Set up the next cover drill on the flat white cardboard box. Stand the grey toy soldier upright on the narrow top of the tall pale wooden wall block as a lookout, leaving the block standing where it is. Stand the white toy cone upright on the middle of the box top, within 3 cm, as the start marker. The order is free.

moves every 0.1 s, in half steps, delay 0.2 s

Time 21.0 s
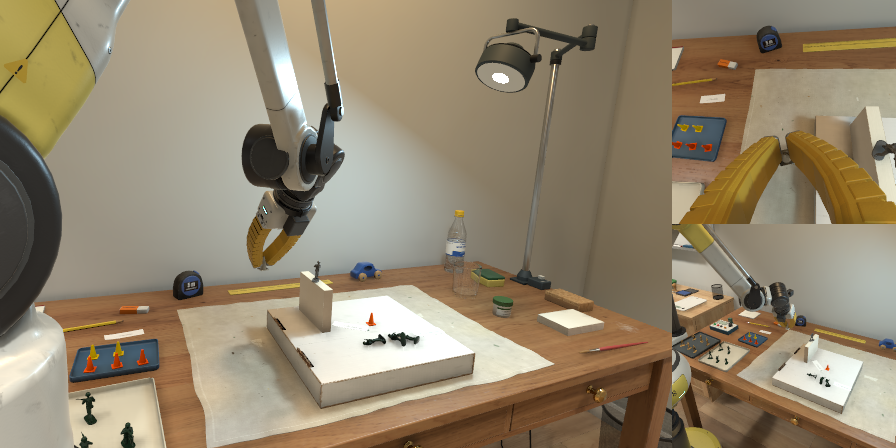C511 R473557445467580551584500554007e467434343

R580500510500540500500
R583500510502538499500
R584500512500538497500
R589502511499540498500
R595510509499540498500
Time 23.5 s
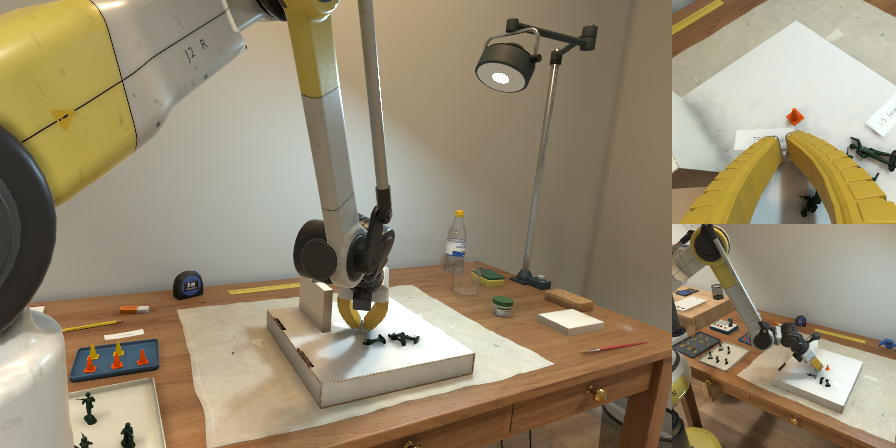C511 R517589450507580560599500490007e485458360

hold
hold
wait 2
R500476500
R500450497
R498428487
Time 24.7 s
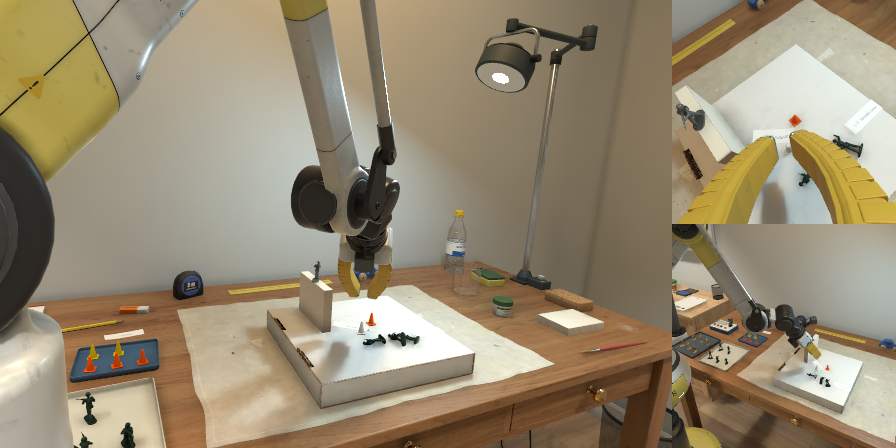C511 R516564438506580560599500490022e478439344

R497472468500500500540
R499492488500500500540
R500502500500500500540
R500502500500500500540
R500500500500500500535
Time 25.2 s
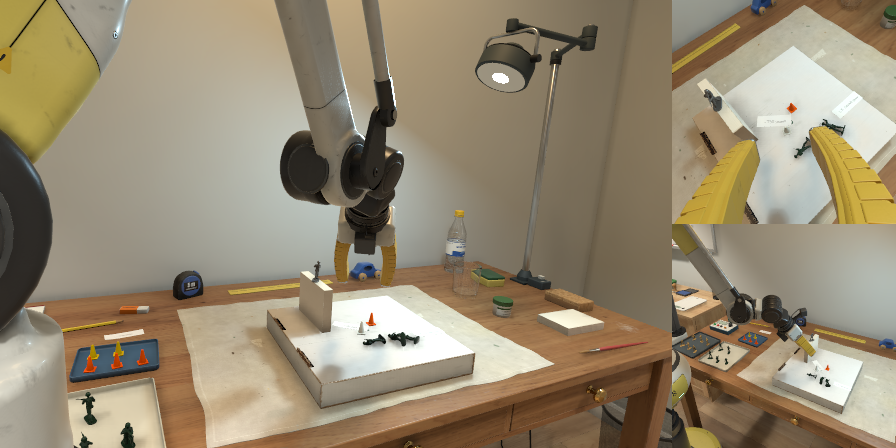C511 R515559432506580560599500490077e475432336

hold
hold
hold
hold
hold
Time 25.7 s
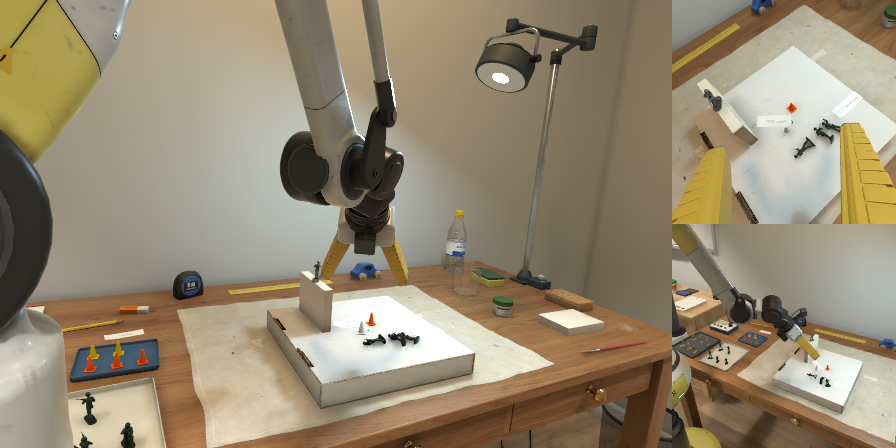C511 R515559432506580560599500490111e475432336

hold
hold
hold
hold
hold
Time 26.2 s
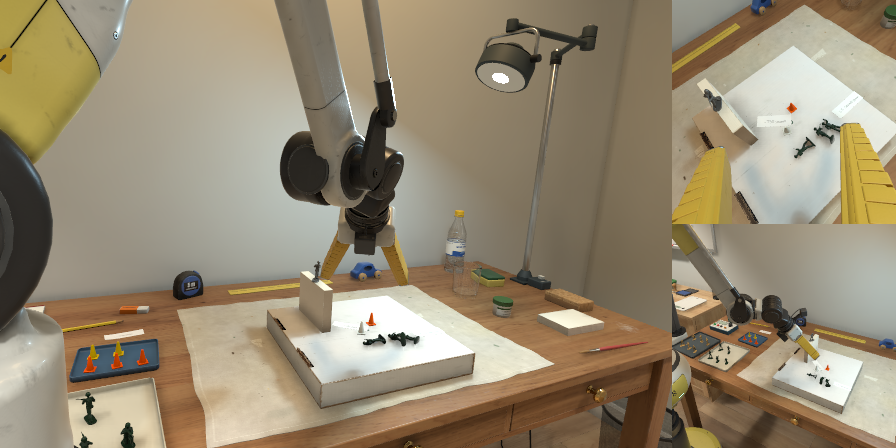C511 R515559432506580560599500490111e475432336

done
